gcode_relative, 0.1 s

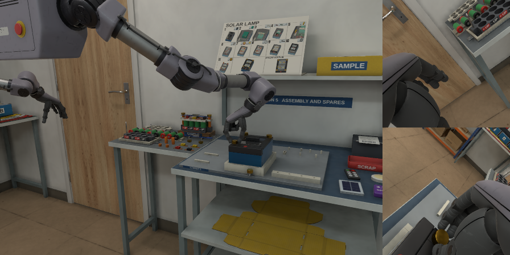R 424 -534 129, 1 0 -100, -17 99 0, 18, tips 15 31 125, 22 65 126, 5 62 126, -11 40 66, -27 38 59. L 276 361 179, 0 0 -100, -100 0 0, 96, tips 15 12 123, 26 -105 124, 5 -106 125, -16 -106 122, -40 -102 103. Base. Camera -634 -919 451, 85 47 -23, 48 -88 -3

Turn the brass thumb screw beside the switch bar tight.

T1 G91 G1 X-0.3 Y-0.6 Z0.1 A-0.2 B-0.1 C-9.9 S12.9
T1 M100 (thumb) 0.0 -1.8 -0.1
